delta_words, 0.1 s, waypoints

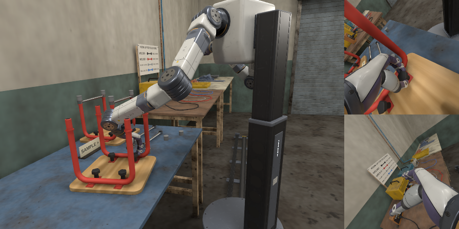R 175 -59 1630, -90 25 35, 34 -11 94, 96, tips 15 -12 123, 21 106 124, 4 106 125, -13 107 122, -28 104 102. L -196 423 915, -1 100 0, -55 0 -84, 24, tips 16 -27 124, 24 -66 125, 6 -67 125, -10 -40 60, -21 -40 54. Base. Camera 1201, -1 25 97, 100 4 0

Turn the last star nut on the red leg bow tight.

R right 0 L up 1 away 1 cw 34 close 14t499485495i499507498m500507497r500499497l500499498 B500500500
